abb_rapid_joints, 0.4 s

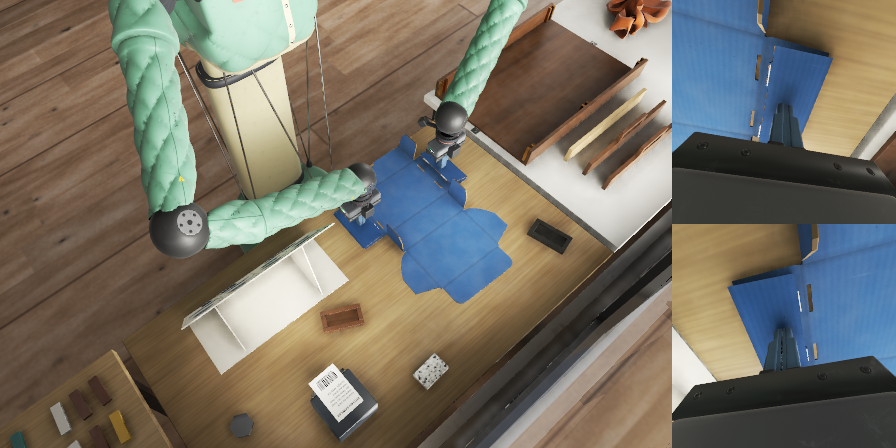R joints 69 26 -116 109 58 -65 93, 534 3 18, 0 0 -100, -3 100 0, 0. L joints 61 61 -105 117 55 -62 68, 530 316 35, 0 0 -100, -3 100 0, 0. Torso joints 901. Base. Camera 1162 -441 1333, -43 25 -87, 57 82 -5
T_ROB_R: MoveAbsJ [69.1,25.6,-116.1,108.8,57.7,-65.1,93.1], vmax, fine, tool0;
T_ROB_R: g_MoveTo 0.0;
T_ROB_L: MoveAbsJ [60.6,61.0,-105.0,116.8,55.1,-62.4,68.3], vmax, fine, tool0;
T_ROB_L: g_MoveTo 0.0;
Set_torso [901.5];
Set_base [0.0,0.0,0.0];

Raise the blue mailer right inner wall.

T_ROB_R: MoveAbsJ [68.9,25.5,-116.2,108.6,57.5,-65.0,93.0], vmax, fine, tool0;
T_ROB_R: g_MoveTo 5.0;
T_ROB_L: MoveAbsJ [60.2,59.5,-106.2,115.1,54.2,-60.9,69.0], vmax, fine, tool0;
Set_torso [900.3];
